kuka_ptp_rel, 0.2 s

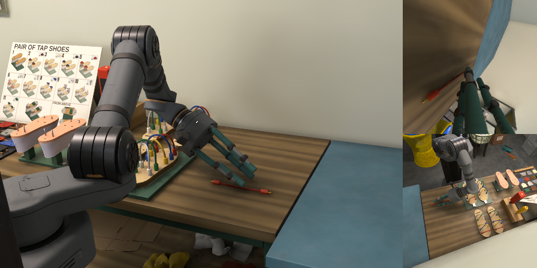R joints 40 -56 54 94 -80 91 -27, 531 -241 42, -14 -85 -51, 81 -40 43, 36. Torso joints 651. Base. Camera -460 -629 598, 82 42 -39, 43 -90 -6

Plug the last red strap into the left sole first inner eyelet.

PTP_REL {A1 1.43, A2 -0.51, A3 0.42, A4 1.13, A5 -1.00, A6 -1.40, A7 1.33}
GRIP(30.8)
